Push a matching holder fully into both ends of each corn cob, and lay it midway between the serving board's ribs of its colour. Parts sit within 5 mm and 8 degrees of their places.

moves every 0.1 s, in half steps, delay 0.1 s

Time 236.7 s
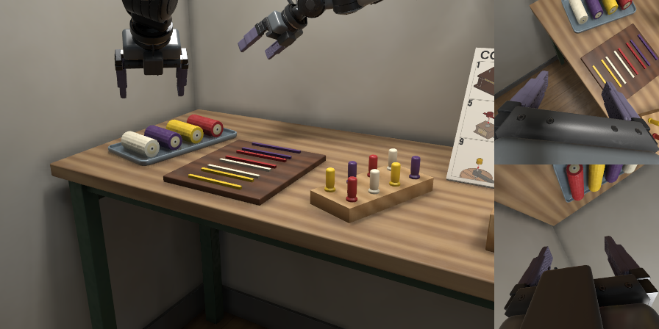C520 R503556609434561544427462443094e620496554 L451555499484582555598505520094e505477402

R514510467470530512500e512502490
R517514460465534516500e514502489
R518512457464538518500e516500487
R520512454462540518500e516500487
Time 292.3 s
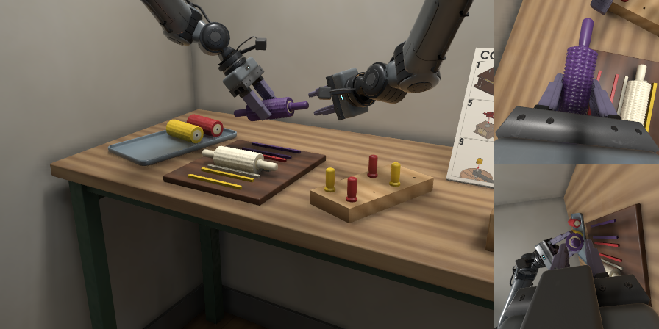C520 R534576543452541578531590471031e569494432 L510585563555582487452519415046e441492517

R497514447482500469500 L498524511490510533500
R498514446482498469500 L498526508493508526500
R501514447482498469500 L499526506495506518500
R498514446482498469500 L498518501
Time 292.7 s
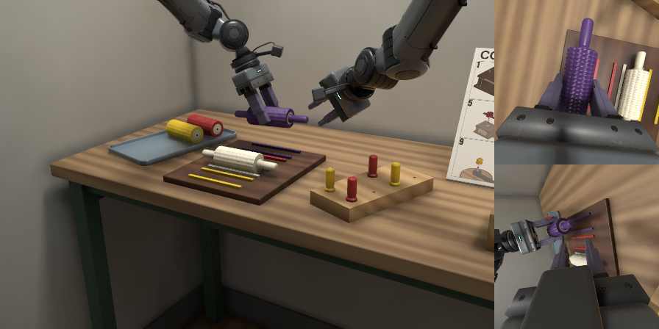C520 R534579530466564569555573459031e565490421 L510592565534591477443501418046e446494526

R498514446482498469500 L499508503499500503500
R500514445482500469500
R500512445484500468500
R500510445483498466500
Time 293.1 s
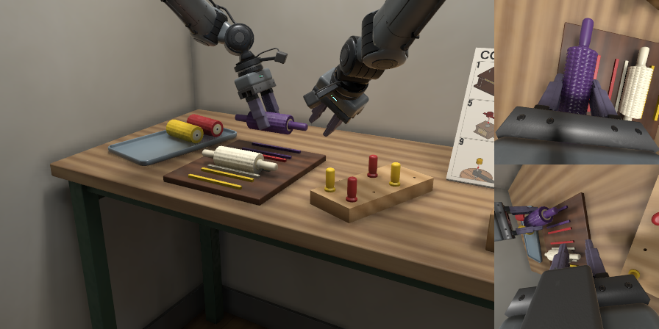C520 R534582517483579559570552451031e560485413 L510593566532592477443500418046e447494527

R500512445481498467500
R501512447482500469500
R501510447482500469500
R501512447481498467500
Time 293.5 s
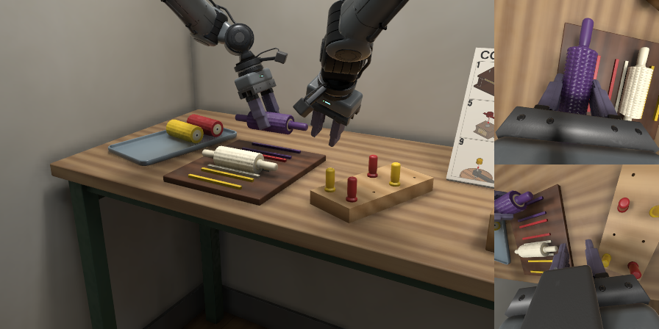C520 R534584505503588547581526447031e553482410 L510593565533592477443500418046e447494527

R502516448482498469500
R502520456485500474500
R501522466489500479500
R500518481494500487500
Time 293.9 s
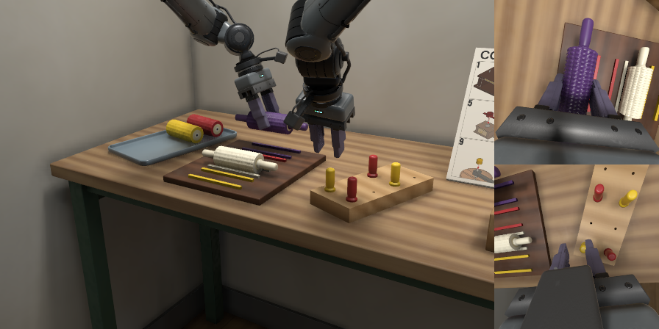C520 R534588495519591537584505446031e546482413 L510593565533592477443500418046e447494527

R499510496
R502506499499500498500
hold
hold
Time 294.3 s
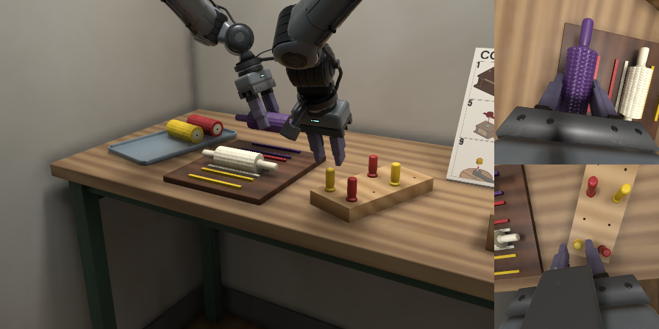C520 R534590494523591536584500446031e545482414 L510593565533592477443500418046e447494527

hold
L500506500
L500518500
L500534500
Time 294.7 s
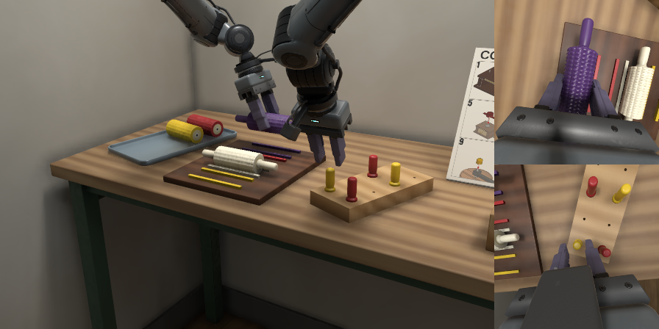C520 R534590494523591536584500446031e545482414 L510596565533592477443500418046e448494527

L500544500
L500542500
L500536500502500499510
L500524500503500501508
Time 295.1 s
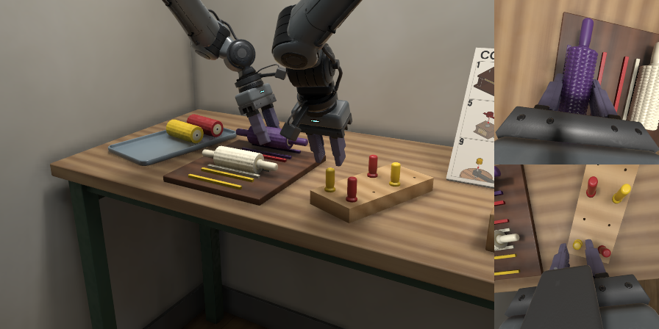C520 R535590494523591536584500446031e545482414 L510604565533592477443500418046e452495531

L500510500
L500502500
hold
hold
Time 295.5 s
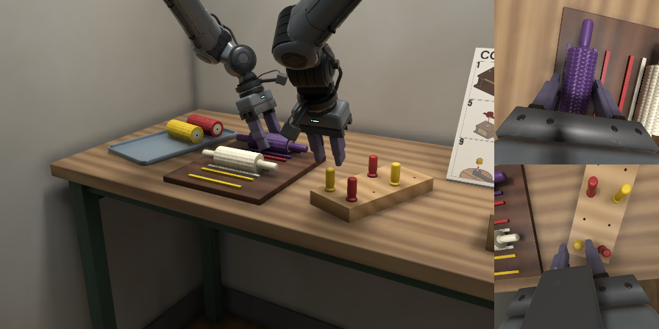C520 R534590494523591536584500446031e545482414 L510606565533592478443500418054e452495531

hold
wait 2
L500490500
L500474500
L498448501
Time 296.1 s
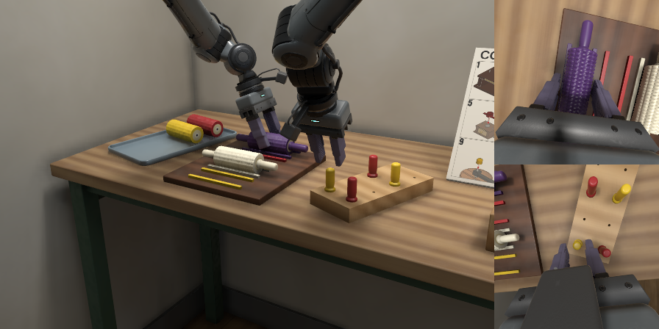C520 R535590494523591536584500446031e545482414 L510603565532592478443500418054e451495530

L497428502500504500500
L488436508509520499500
L477458515518538498500
L461480525528562499500
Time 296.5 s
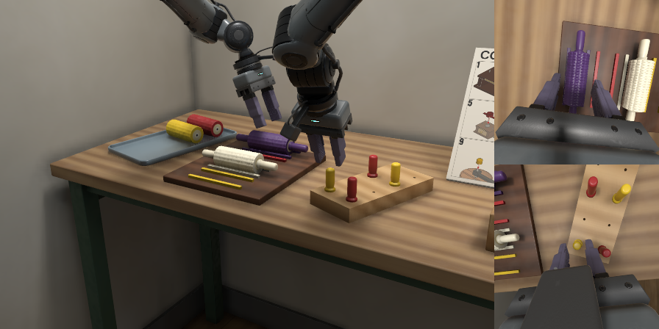C520 R535590494523591536584500446031e545482414 L506589568529594481427508432054e443493527

L449498535536580500500
L444504539535588503500
L444504539533592507500
L445504540532594508500e452464565
